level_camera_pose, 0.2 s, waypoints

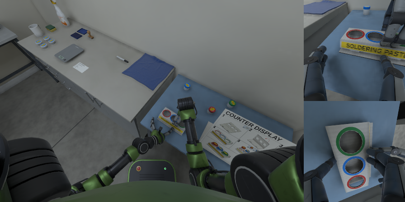R 180 796 320, -17 96 -22, -59 -28 -76, 67, tips 0 -48 143, 12 36 145, -12 36 145. L 71 806 296, 30 45 84, 91 13 -40, 126, tips 0 74 146, 12 -74 147, -12 -74 147. Base. Camera 830, 0 86 51, 100 0 0
R545699330483596478441472424067t500500500i500500500m500500500 L518702324530545584591513460126t500500500i500500500m500500500 B500500500

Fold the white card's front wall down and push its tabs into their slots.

R544699329482596477441471424052t500531496i500485497m500477494 L517704324528546584590518461126t500506498
